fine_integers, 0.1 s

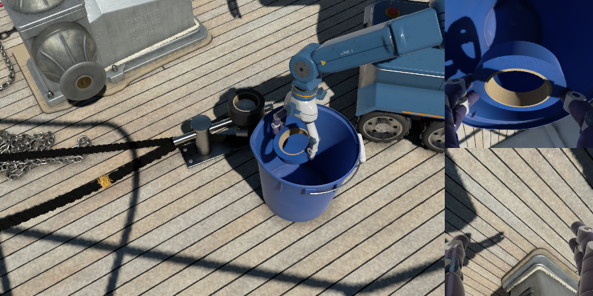R 659 -225 265, 0 0 -100, 0 100 0, 126, tips 0 -75 146, 12 74 147, -12 74 147. L 461 496 283, 1 21 -98, -76 63 12, 102, tips 0 59 146, 12 -60 147, -12 -60 147. Camera 456 1218 1243, 16 -56 -81, -97 -23 -3
65929,-22482,26533,10,-31391,-9,12610,0,-7488,14559,1152,7362,14674,-1152,7362,14674,46123,49614,28289,-12761,27480,2777,10201,0,5906,14641,1151,-6014,14708,-1152,-5998,14725

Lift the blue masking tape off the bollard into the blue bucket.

65938,-22487,26508,9,-31403,-10,12610,0,-7487,14559,1151,7360,14675,-1152,7360,14675,44504,49855,23268,-13710,27029,2913,8709,0,3384,14636,1152,-4012,14872,-1151,-4106,14847
